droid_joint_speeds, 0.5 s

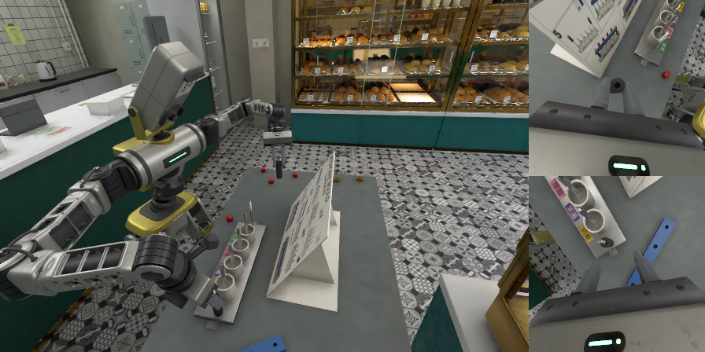R joints 91 63 -81 92 -72 90 -58, 460 -290 1000, 1 33 -94, 100 -3 0, 58. L joints 84 96 -70 130 -65 66 -26, 348 270 1034, 32 -51 -80, -85 -52 0, 22. Torso joints 385. Base. Camera 783 -521 1529, -46 72 -52, 86 51 -6

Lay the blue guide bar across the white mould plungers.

[-0.02, -0.02, -0.24, -0.09, -0.33, -0.15, 0.51, 0.48, 0.18, -0.69, 0.06, 0.19, -0.22, 0.05, 0.69, 0.92, 0.009, 0.000, 0.000, 0.000]
